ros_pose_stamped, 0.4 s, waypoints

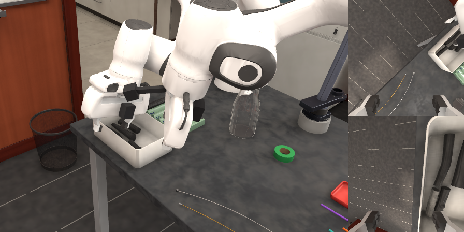R 668 -164 110, 31 6 -95, -93 -18 -31, 80. L 650 82 250, 14 -21 -97, -53 -84 10, 80. Camera 1001 608 690, -48 -69 -54, -84 53 6
right_pose: {position: {x: 0.6681, y: -0.1640, z: 0.1101}, orientation: {x: -0.763, y: 0.627, z: -0.100, w: 0.122}}
right_gripper: {position: 0.0795}
left_pose: {position: {x: 0.6503, y: 0.0817, z: 0.2500}, orientation: {x: 0.954, y: -0.270, z: 0.096, w: 0.082}}
left_gripper: {position: 0.0800}

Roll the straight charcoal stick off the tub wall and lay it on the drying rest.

right_pose: {position: {x: 0.6691, y: -0.1475, z: 0.0970}, orientation: {x: -0.760, y: 0.624, z: -0.115, w: 0.140}}
left_pose: {position: {x: 0.6503, y: 0.0821, z: 0.2500}, orientation: {x: 0.954, y: -0.270, z: 0.096, w: 0.082}}
